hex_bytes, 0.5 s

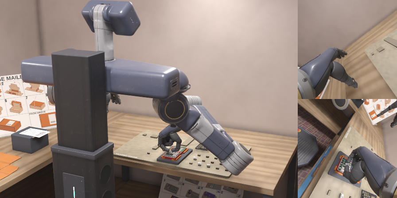R 79 718 1711, 15 99 3, -85 12 51, 2, tips 17 34 106, 19 57 108, 6 43 70, -10 41 62, -22 40 56. L -175 598 1945, 11 97 23, -43 26 -86, 96, tips 15 12 123, 21 -106 124, 4 -106 125, -13 -107 122, -28 -104 102. Base. Camera 760, 0 28 96, 100 2 0

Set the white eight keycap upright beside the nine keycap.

80D80887A8498EB86EFFF800800800800800800800800800800800800800800800800800800800800800000800800800800800800800800800800800800800800800800800800
